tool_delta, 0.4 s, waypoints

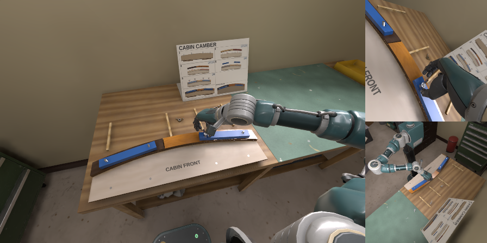R 85 479 348, 0 100 0, -65 1 76, 38, tips 7 19 124, 24 72 125, 6 73 125, -10 40 66, -21 39 60. Base. Head -13 50. Camera 568, 0 76 64, 100 0 0

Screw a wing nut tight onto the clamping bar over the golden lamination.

R509502499499501494501t515500500i500500500m500500500r500500500l500500500 B500500500
